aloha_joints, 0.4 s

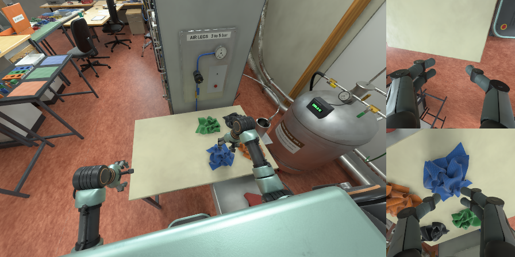R joints 4 14 104 20 -100 -65, 466 -283 922, 14 9 -99, 33 93 14, 37, tips 0 -28 145, 12 27 147, -12 27 146. L joints -15 9 130 7 -95 5, 398 258 963, 35 0 -94, -94 0 -35, 58, tips 0 38 146, 12 -37 146, -12 -37 147. Torso joints 839. Base. Head -12 52. Camera 126 -16 1594, 60 -13 -79, -21 -98 0
[-0.255, 0.149, 2.277, 0.123, -1.662, 0.094, 0.46, 0.000, 0.038, 0.146, 0.012, -0.037, 0.146, -0.012, -0.037, 0.147, 0.078, 0.250, 1.822, 0.350, -1.746, -1.135, 0.30, 0.000, -0.028, 0.145, 0.012, 0.027, 0.147, -0.012, 0.027, 0.146, 0.839, 0.000, 0.000, 0.000, -0.209, 0.909]

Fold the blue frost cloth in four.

[-0.255, 0.150, 2.277, 0.124, -1.661, 0.095, 0.46, 0.000, 0.038, 0.146, 0.012, -0.037, 0.147, -0.012, -0.036, 0.147, 0.152, 0.247, 1.710, 0.343, -1.755, -1.458, 0.29, 0.000, -0.027, 0.145, 0.012, 0.026, 0.146, -0.012, 0.027, 0.146, 0.839, 0.000, 0.000, 0.000, -0.206, 0.909]
